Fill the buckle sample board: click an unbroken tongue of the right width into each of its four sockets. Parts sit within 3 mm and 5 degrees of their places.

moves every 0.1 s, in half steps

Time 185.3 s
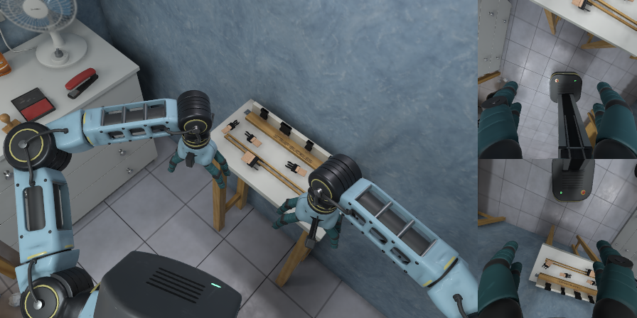C558 R547688322500600500405500532112t519434631i519566631m481566631r481434631e592634259 L485694359500600500595500468112t519566631i519434631m481434631r481566631e411650342

R499500497 L499500497
B502503501
B507509505
B513519511
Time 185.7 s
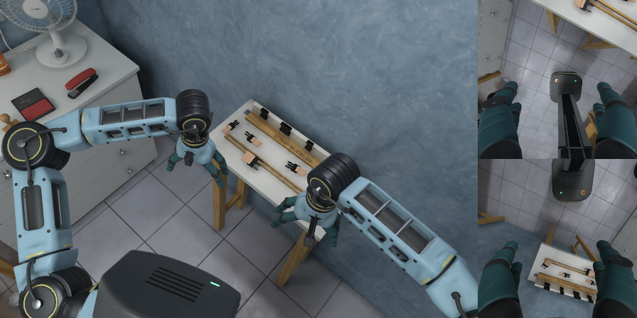C558 R546688323499600500405499531112t519434631i519566631m481566631r481434631e591634261 L484694361500600500595500469112t519566631i519434631m481434631r481566631e410650343

B520528517
R489498508 L489502508 B526537522
B531545526
B534551529
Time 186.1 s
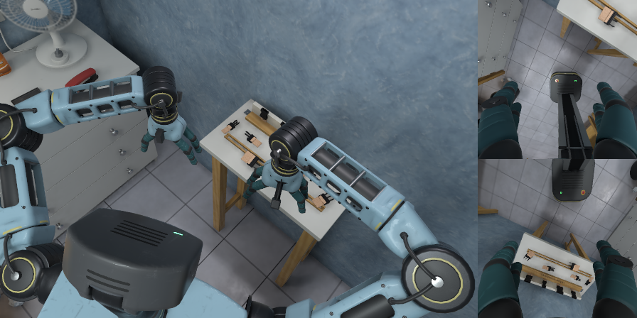C558 R528688344500600500403500524112t519434631i519566631m481566631r481434631e579633282 L463694377500600500597500476112t519566631i519434631m481434631r481566631e394650353

B537555531
B539558533
B539559534
B538557533
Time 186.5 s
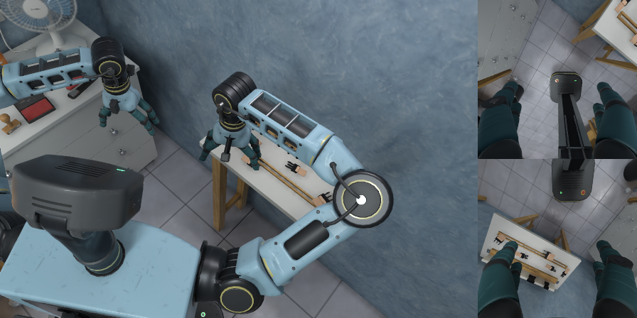C558 R500688370500600500401500515112t519434631i519566631m481566631r481434631e558634313 L433694397500600500599500485112t519566631i519434631m481434631r481566631e367650366

B536554531
B534549528
B530543525
B524535521
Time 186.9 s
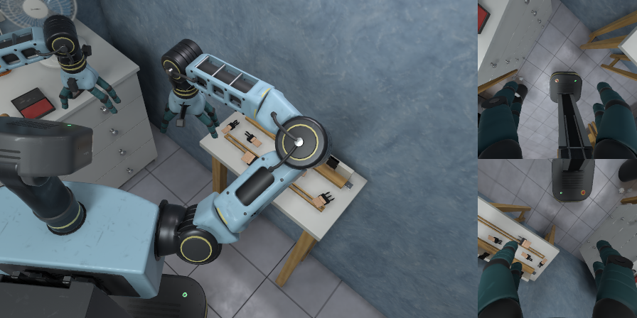C558 R475688390500600500400500508112t519434631i519566631m481566631r481434631e537634338 L406694412501600499600499492112t519566631i519434631m481434631r481566631e341650376

B518527515
B512517510
hold
R507500495
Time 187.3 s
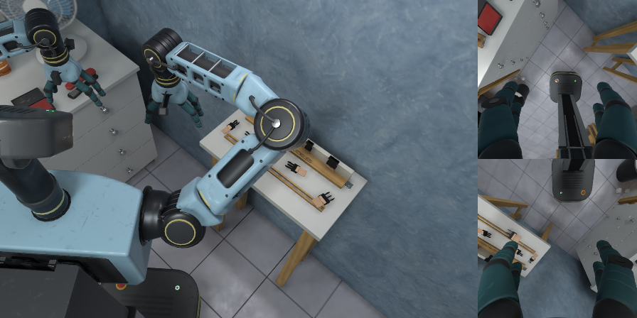C558 R467688396500600500400500505112t519434631i519566631m481566631r481434631e528634348 L398694416501600500600499495112t519566631i519434631m481434631r481566631e332650379

hold
hold
hold
hold
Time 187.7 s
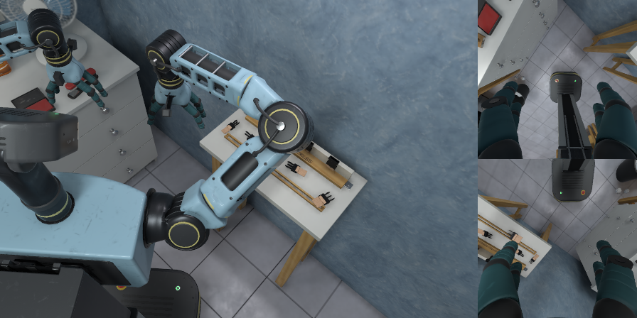C558 R469688395500600500400500505112t519434631i519566631m481566631r481434631e528634348 L399694416500600500600500495112t519566631i519434631m481434631r481566631e332650379

hold
hold
hold
hold
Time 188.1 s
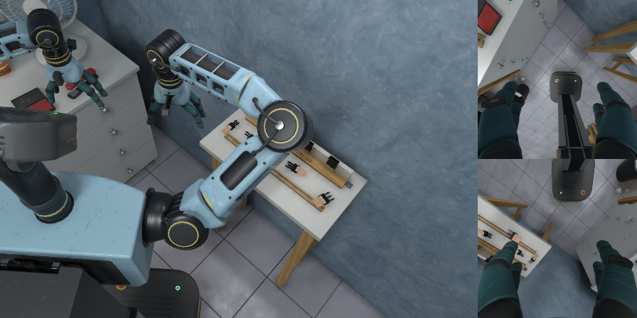C558 R468688395500600500400500505112t519434631i519566631m481566631r481434631e528634348 L399694415500600500600500495112t519566631i519434631m481434631r481566631e332650379

hold
hold
hold
R496498495499502506500
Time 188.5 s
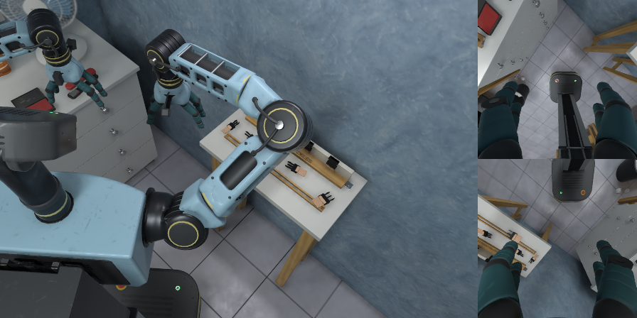C558 R468688396500600500400500505112t519434631i519566631m481566631r481434631e528634348 L399694416500600500600500495112t519566631i519434631m481434631r481566631e332650379

R489498492498506517500e509500487
R479496489497510530500e516502475
R469492485497516546500e526504460
R458480489497524564500e536510447
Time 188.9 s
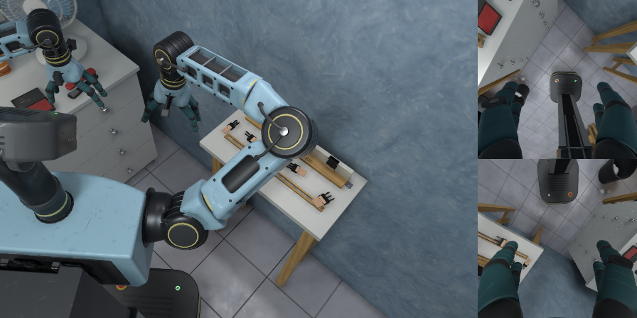C558 R465687394483599499402484511112t519434631i519566631m481566631r481434631e530634344 L399694416500600500600500495112t519566631i519434631m481434631r481566631e332650379

R447462492498532583500e543520437
R441438504500542600500e549528427
R439408519500552616500e553542420
R451374539501564632500e556558419
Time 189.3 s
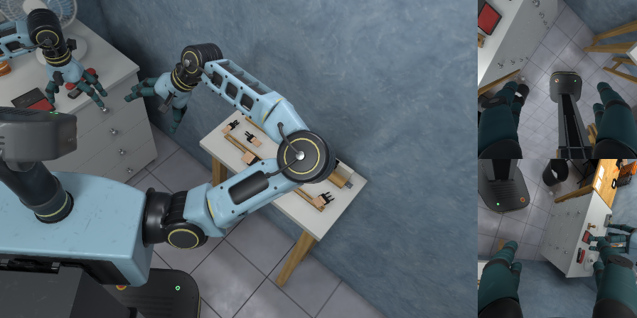C558 R454678395437577508428438531112t519434631i519566631m481566631r481434631e537637334 L399694416500600500600500495112t519566631i519434631m481434631r481566631e332650379

R477346563498576645500e557576420
R518332585492590653500e555594428
R565342602479600655500e552614442
R607380613461606652500e545626459
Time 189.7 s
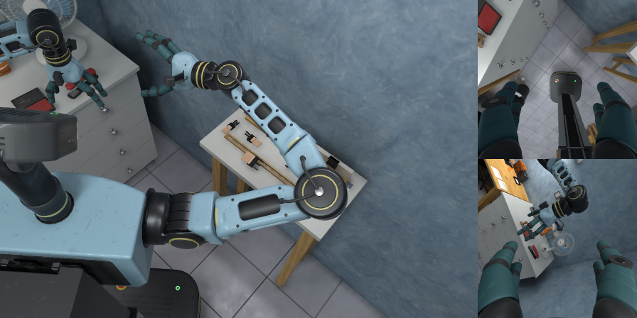C558 R456651409412513545512414549112t519434631i519566631m481566631r481434631e546649322 L399694416500600500600500495112t519566631i519434631m481434631r481566631e332650379

R628446615442604639500
R631522610429600614500e525620500
R621588596424594573500e516596513
R609632571422586530500e509564516
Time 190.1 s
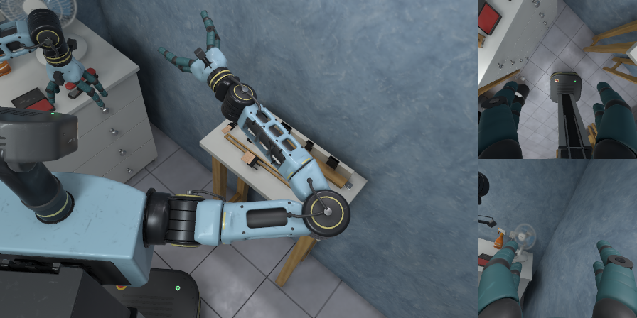C558 R478652428447492585579460545112t519434631i519566631m481566631r481434631e550667319 L399694416500600500600500495112t519566631i519434631m481434631r481566631e332650379

R594662540419574494500e503544515
R584676505415558472500
R573680471411544458500
R564674441408528452500
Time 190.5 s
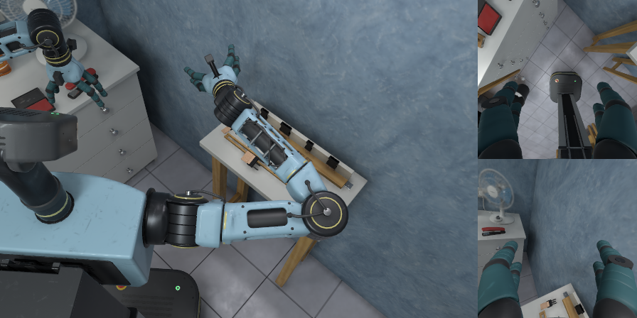C558 R492679430478535591588467534112t519434631i519566631m481566631r481434631e551671320 L399694416500600500600500495112t519566631i519434631m481434631r481566631e332650379

R557662417408516448500e500518512
R549644397408502448500e500514512
R543622384410494451500e500518513
R536598379416486457500e499522515
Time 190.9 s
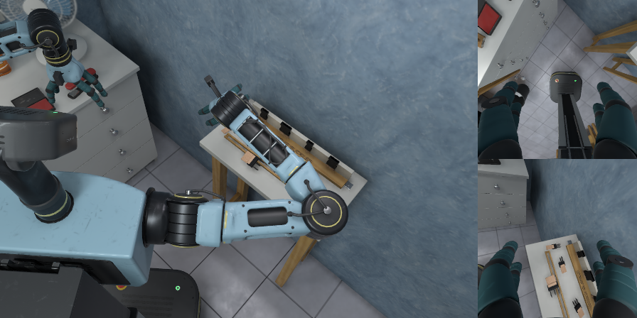C558 R500702415495576564580464549112t519434631i519566631m481566631r481434631e551672321 L399694416500600500600500495112t519566631i519434631m481434631r481566631e332650379

R531578380423482462500e499524515
R526558389430480469500e500508513 Le503502499
R522542401439480474500e500512513
R518528417450482479500e498512512
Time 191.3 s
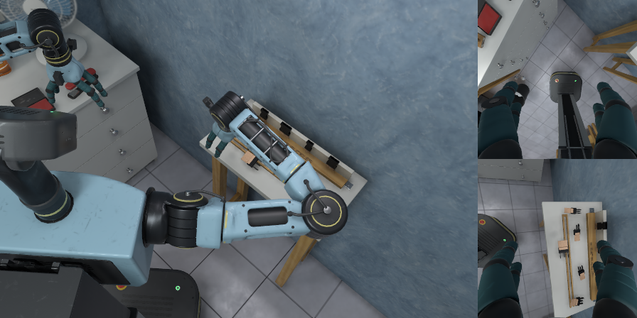C558 R504712398504594534568473568112t519434631i519566631m481566631r481434631e551673322 L399694416500600500600500495112t519566631i519434631m481434631r481566631e332650379

R514518432458484484500e498514512
R510510453472490489500e499512511
R505504473483494493500e500508509
Re499506506
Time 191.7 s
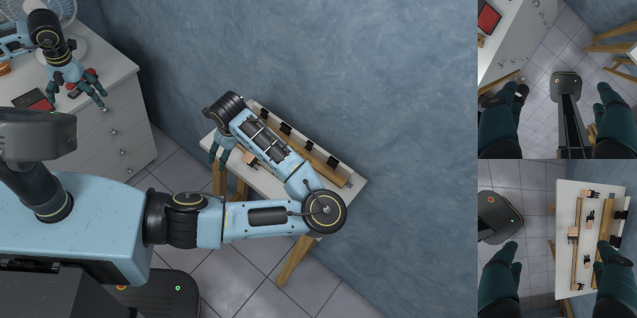C558 R506714391507598520563480575112t519434631i519566631m481566631r481434631e551674323 L399694416500600500600500495112t519566631i519434631m481434631r481566631e332650379

Re499506506
Re500504504
Re499504502
Re499502502
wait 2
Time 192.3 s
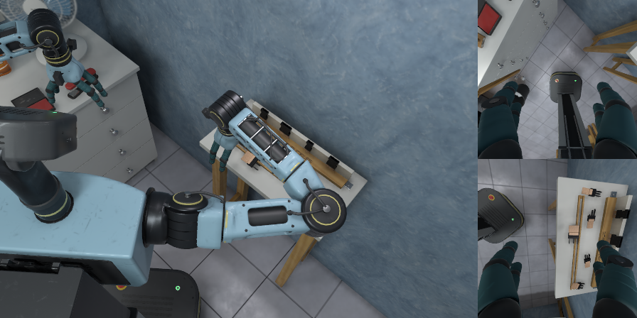C558 R506714390508598519563480575112t519434631i519566631m481566631r481434631e551674323 L399694416500600500600500495112t519566631i519434631m481434631r481566631e332650379

R507508508t500502500i500498500m500498500r500502500
R519520519t500512500i500488500m500488500r500512500
R533540536t500512500
R543560546500500500500t500511500i500489500m500489500r500511500
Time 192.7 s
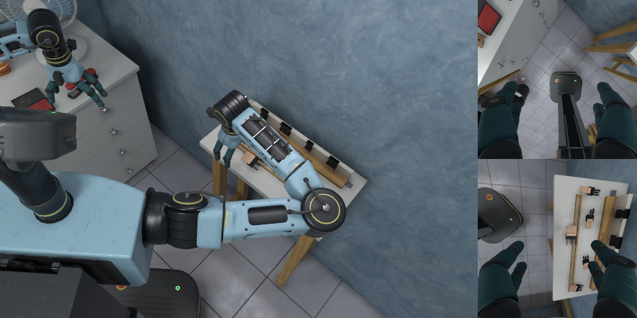C558 R509718394508598519563481575095t519445631i519556632m481556632r481444631e551674323 L399694416500600500600500495112t519566631i519434631m481434631r481566631e332650379

R548582554t500511500i500489500m500489500r500511500
R549598556t500511500i500489500m500489500r500511500
R546606553t500511500i500489500m500489500r500511500
R541608545t500511500i500490500m500490500r500511500
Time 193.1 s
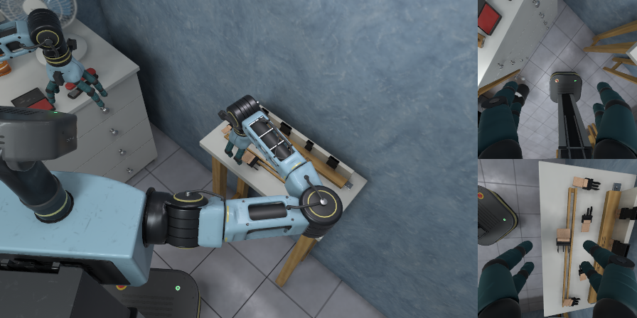C558 R517733403507598518563482576070t519458631i519544632m481544632r481456631e550679326 L399694416500600500600500495112t519566631i519434631m481434631r481566631e332650379

R532598533t500504500i500490500m500490500r500510500
R521582520t500504500i500496500m500496500r500504500
R510556510t500503500i500496500m500496500r500504500
R505534503t500504499i500496499m500496499r500505499
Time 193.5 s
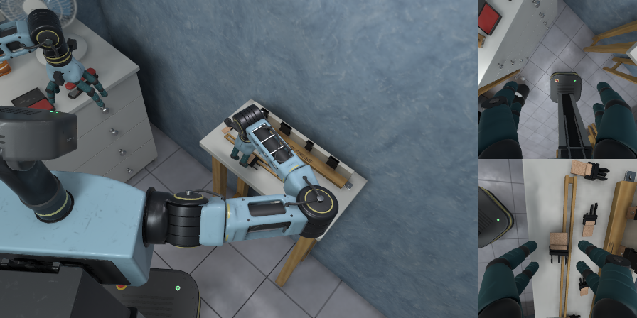C558 R520745407507598518563481576058t519463631i519538632m481538632r481462632e550683328 L399694416500600500600500495112t519566631i519434631m481434631r481566631e332650379

Rt500512498i500483497m500483497r500518497
R499504497500500500500t500504499i500494499m500494499r500506499
R498500499t500498500i500502500m500502500r500497500
Rt500494501r500492501
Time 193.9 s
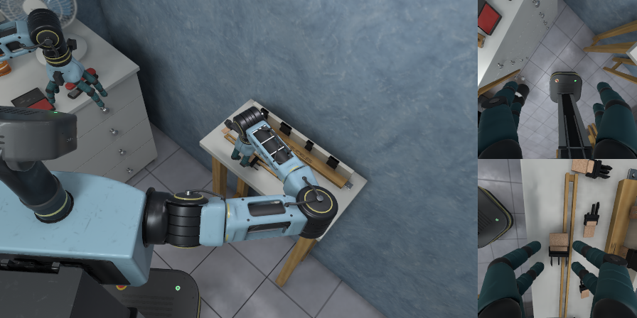C558 R520746407508598518563481576048t519467630i519532630m481532630r481469631e550684328 L399694416500600500600500495112t519566631i519434631m481434631r481566631e332650379

hold
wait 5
R497496496
hold
hold
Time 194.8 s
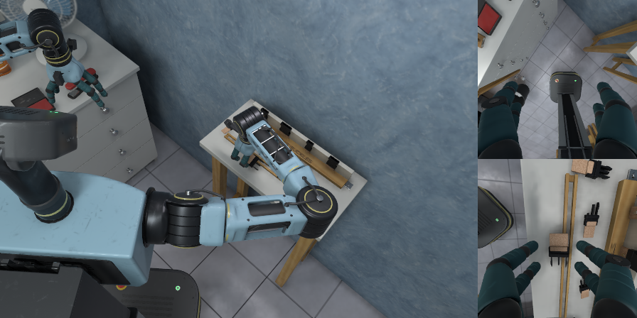C558 R520746407507598518563481576055t519465631i519535631m481535631r481465631e549684328 L399694416500600500600500495112t519566631i519434631m481434631r481566631e332650379

R497498496
hold
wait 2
R500514504
R503530511503500499500
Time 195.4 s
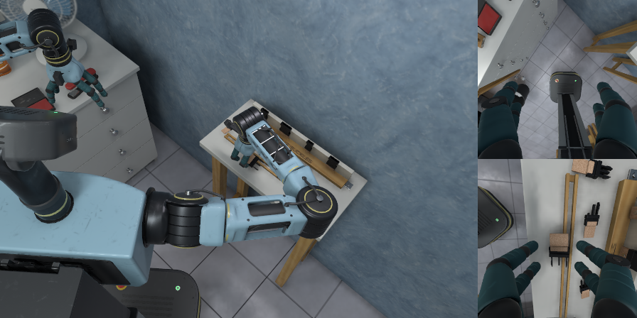C558 R520747407507598518563481576055t519465631i519535631m481535631r481465631e549684328 L399694416500600500600500495112t519566631i519434631m481434631r481566631e332650379

R506544515
R508546511
R506538506
R504528502
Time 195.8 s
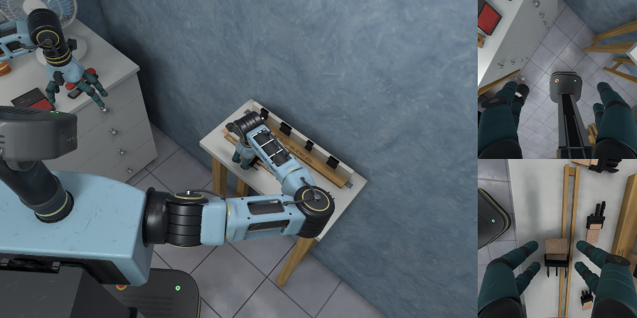C558 R522754409508598519563480575055t519465631i519535631m481535631r481465631e549687330 L399694416500600500600500495112t519566631i519434631m481434631r481566631e332650379

R503518499
R502510501
hold
hold
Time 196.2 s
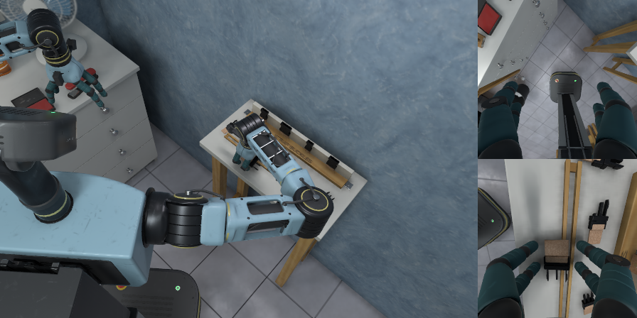C558 R522756409508598519563480575055t519465631i519535631m481535631r481465631e549688330 L399694415500600500600500495112t519566631i519434631m481434631r481566631e332650379

hold
Rt500505500i500495500m500495500r500505500
hold
Rt500505500
Rt500505500i500495500m500495500r500505500
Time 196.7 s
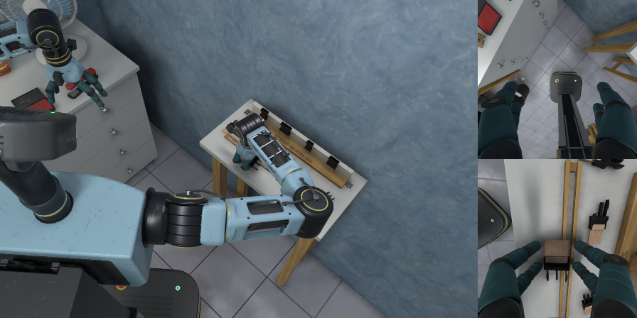C558 R522756409508598519563481575046t519469631i519532631m481532631r481468631e548688330 L399694416500600500600500495112t519566631i519434631m481434631r481566631e332650380

Rt500505500i500495500m500495500r500505500
Ri500495500
Rt500501500i500499500m500499500r500501500
R499500497t500505499i500493499m500493499r500507499
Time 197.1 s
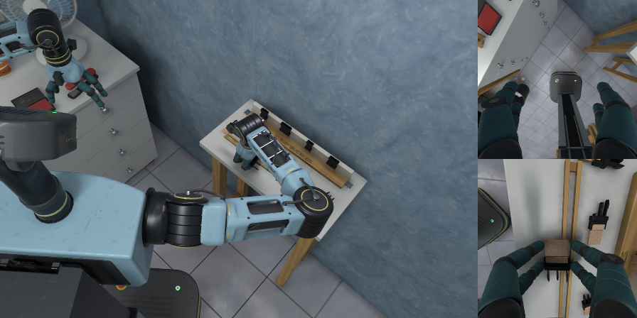C558 R522756409508598519563480575037t519473631i519527631m481528631r481471631e548688330 L399694416500600500600500495112t519566631i519434631m481434631r481566631e332650379

Rt500509497i500487496m500486496r500514497
Rt500512497i500482495m500481495r500519496
R499498497500500500500t500497501i500503501m500499500r500502501
R495496493497500501500i500510503m500500501r500502501
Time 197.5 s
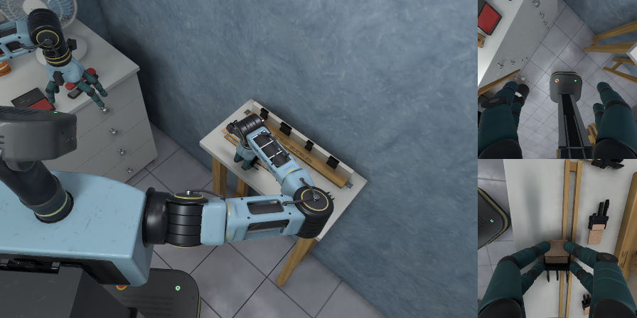C558 R522756409508598519563480575018t519482629i519517628m481526631r481472631e549688330 L399694416500600500600500495112t519566631i519434631m481434631r481566631e332650379

R491494488495500502500i500513503
R485492482488502505500i500510502r500504500
R479492480483502507500i500502500
R477496476479502509500t500499500i500499500m500497500
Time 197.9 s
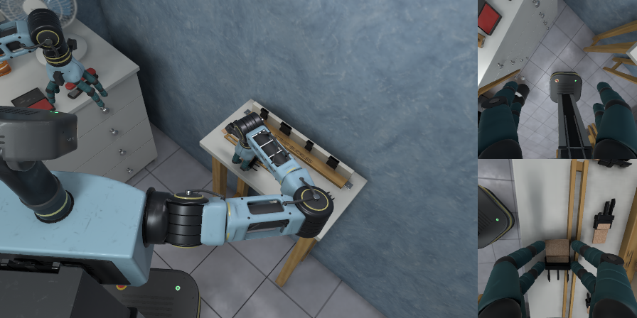C558 R520755407506599514564485576038t519475631i519529631m481528632r481473632e548688330 L399694416500600500600500495112t519566631i519434631m481434631r481566631e332650379

R477504476479502509500m500496499r500504499
R480510478480502507500i500498500
R483512481485502508500r500504499
R485512485488502505500m500495499
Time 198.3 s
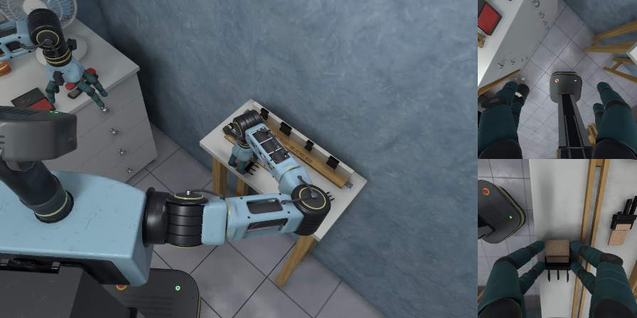C558 R517756404502600504565496576036t519474631i519526631m481528632r481473631e547690332 L399694416500600500600500495112t519566631i519434631m481434631r481566631e332650379

R488508489r500505499
R493506492
Rm500494499
hold
